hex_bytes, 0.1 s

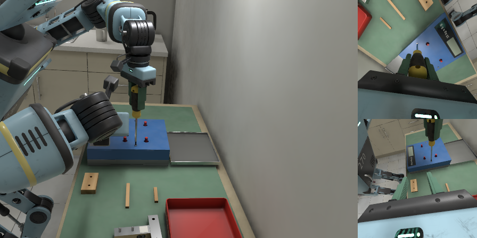R -145 355 645, -11 56 82, 99 -1 14, 48. L -93 363 835, 1 100 1, -68 0 74, 33. Base. Camera 1393, 4 43 90, 100 -9 0

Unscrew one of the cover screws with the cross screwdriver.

8008008008008008008F67FE8017E68027FF94BFEF800800800
